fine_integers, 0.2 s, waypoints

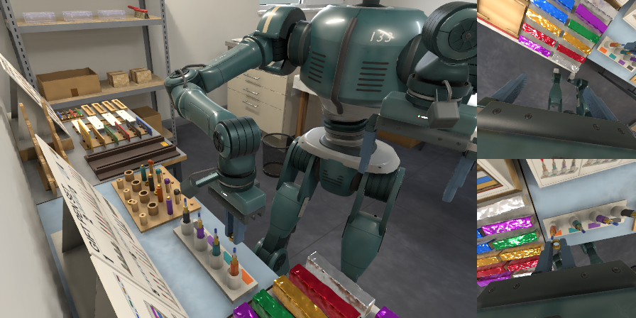R 486 -37 930, 0 0 -100, -26 -97 0, 16. L 371 200 1101, 0 0 -100, 0 -100 0, 110. Base. Camera 837 224 1355, -70 -51 -51, -60 80 2
48610,-3660,93045,31100,-4140,85,1577,37140,20038,110118,-31409,-25,-10,11000,0,0,0

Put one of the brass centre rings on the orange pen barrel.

48852,-2980,92045,31120,-4262,24,0,37127,20026,110115,-31416,-25,-7,11000,-1,0,2
